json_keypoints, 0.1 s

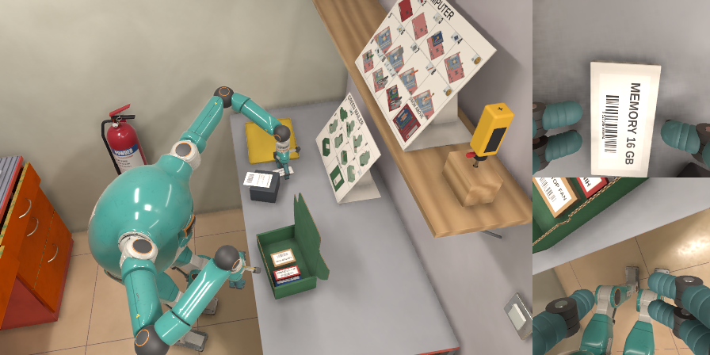R 418 -188 168, 0 35 -94, 0 -94 -35, 39, tips 0 -29 145, 12 28 146, -12 28 147. L 445 444 10, 0 2 -100, 46 -89 -2, 53, tips 0 36 133, 12 -34 134, -12 -35 134. Base. Camera 708 -869 1404, -17 66 -73, 98 20 -5
{"right": {"points": [417.6, -229.7, 280.2, 417.5, -160.2, 177.9, 417.6, -215.8, 157.3], "thumb": [0.0, -28.7, 145.3], "index": [11.5, 27.7, 146.5], "middle": [-11.5, 27.7, 146.6]}, "left": {"points": [445.7, 442.0, 130.2, 462.2, 411.8, 9.6, 428.4, 476.4, 10.9], "thumb": [0.0, 35.8, 132.8], "index": [11.5, -34.0, 134.1], "middle": [-11.5, -34.6, 134.3]}, "base": [0.0, 0.0, 0.000]}

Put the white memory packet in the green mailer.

{"right": {"points": [417.6, -229.5, 280.2, 417.5, -159.7, 178.1, 417.7, -215.9, 157.3], "thumb": [0.0, -29.5, 145.6], "index": [11.5, 28.1, 146.5], "middle": [-11.5, 28.0, 146.7]}, "left": {"points": [446.7, 441.3, 121.2, 462.1, 411.8, 0.2, 428.2, 476.5, 2.2], "thumb": [0.0, 36.0, 133.1], "index": [11.5, -34.8, 134.0], "middle": [-11.5, -35.1, 134.2]}, "base": [-0.1, -0.2, 0.000]}
